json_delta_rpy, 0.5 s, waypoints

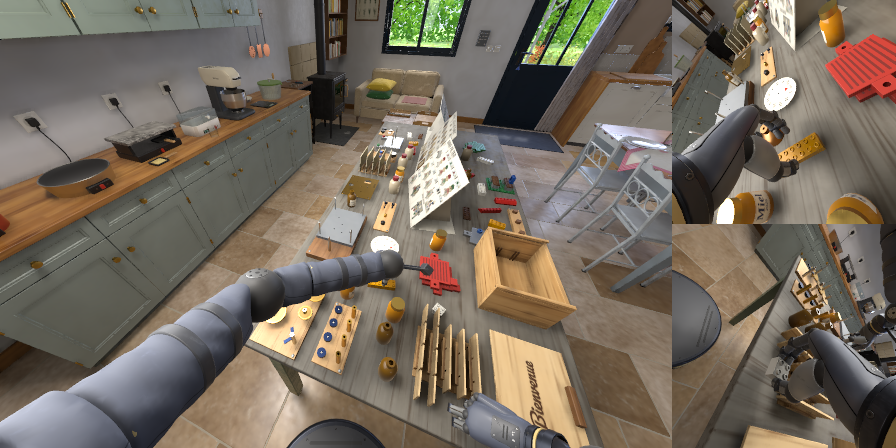R 193 -291 58, 23 -11 -97, 44 90 1, 25, tips 15 27 124, 24 67 125, 6 67 125, -9 40 60, -21 39 54. L 573 -164 62, 0 0 -100, -99 16 0, 43, tips 15 -17 124, 23 -76 125, 7 -76 125, -10 -40 66, -22 -39 59. Base. Head 0 43. Camera 133 0 711, 73 0 -68, 0 -100 0

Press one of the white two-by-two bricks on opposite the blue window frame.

{"right": {"position": {"x": 0.5, "y": -0.2, "z": -0.5}, "grip": 0.11, "thumb": {"thumb_x": 4.0, "thumb_y": 32.7, "thumb_z": -13.5}, "index": {"index_x": -2.2, "index_y": -17.0, "index_z": -5.8}, "middle": {"middle_x": -0.8, "middle_y": -16.0, "middle_z": -6.7}, "ring": {"ring_x": -1.0, "ring_y": 1.7, "ring_z": -2.9}, "little": {"little_x": 0.1, "little_y": 0.9, "little_z": -1.6}}, "left": {"position": {"x": 0.1, "y": 0.4, "z": -15.8}, "rotation": {"roll": 0.0, "pitch": 0.0, "yaw": -0.2}, "grip": 0.43, "thumb": {"thumb_x": 0.0, "thumb_y": -2.5, "thumb_z": 0.0}, "index": {"index_x": 0.0, "index_y": 2.0, "index_z": 0.0}, "middle": {"middle_x": 0.0, "middle_y": 2.0, "middle_z": 0.0}, "ring": {"ring_x": 0.0, "ring_y": 0.1, "ring_z": 0.2}, "little": {"little_x": 0.2, "little_y": 0.0, "little_z": 0.0}}, "head": {"pan": 0.1, "tilt": 0.0}}
